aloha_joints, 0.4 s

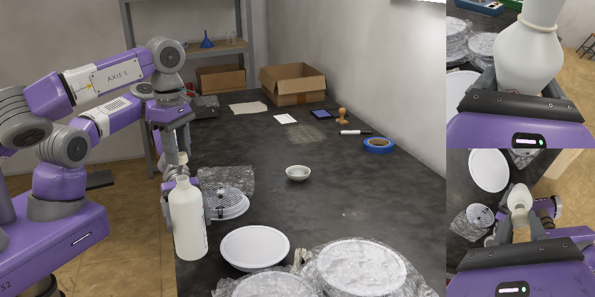R joints -37 64 40 43 -45 100 -120, 413 220 321, 0 0 -100, 5 -100 0, 35. L joints -82 -63 -106 136 18 1 63, 424 213 152, 73 -61 -31, -64 -77 0, 80. Torso joints 214. Camera 1027 -397 699, -57 72 -40, 80 59 -8
[-1.423, -1.093, -1.856, 2.376, 0.315, 0.020, 1.094, 0.85, -0.643, 1.120, 0.706, 0.743, -0.794, 1.740, -2.089, 0.37, 0.214]

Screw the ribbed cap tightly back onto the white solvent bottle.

[-1.421, -1.092, -1.854, 2.377, 0.316, 0.021, 1.095, 0.78, -0.599, 1.110, 0.702, 0.873, -0.789, 1.649, -2.042, 0.27, 0.214]
